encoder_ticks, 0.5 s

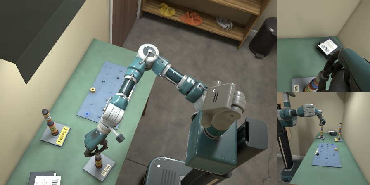R joints 99 26 -96 107 80 -51 51, 486 129 214, -16 17 -97, 76 65 -1, 12, tips 17 28 106, 18 65 108, 6 45 63, -10 43 56, -22 42 51. Torso joints 652. Camera 335 460 1332, 3 -52 -85, -97 -22 10
3178,2338,959,3260,2955,1469,2629,12,17,28,106,18,65,108,6,45,63,-10,43,56,-22,42,51,652

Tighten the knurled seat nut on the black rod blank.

3209,2301,937,3327,2774,1337,3038,0,19,39,101,20,51,101,6,45,63,-10,43,56,-21,42,51,652
